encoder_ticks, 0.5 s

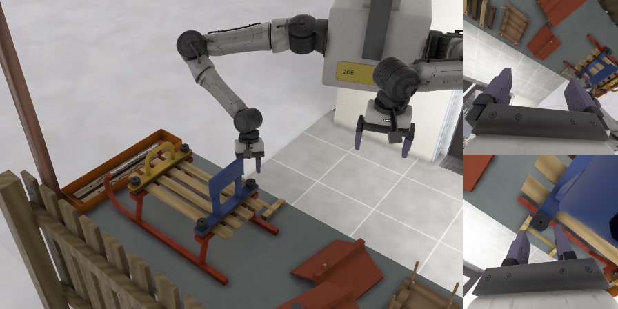R joints 63 78 -104 132 -136 53 -136, 334 -330 248, 26 12 -96, 41 -91 0, 44. L joints 110 16 -95 70 108 -97 54, 599 63 625, 0 0 -100, 0 -100 0, 94. Torso joints 522. Base. Camera 1547 22 1298, -75 -26 -62, -31 95 -2
2762,2935,868,3553,499,2653,506,44,3304,2228,967,2840,3279,940,2665,94,522,0,0,2048

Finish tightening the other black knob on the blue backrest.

2751,2920,866,3537,485,2646,518,44,3304,2228,967,2840,3279,940,2664,94,522,0,0,2048
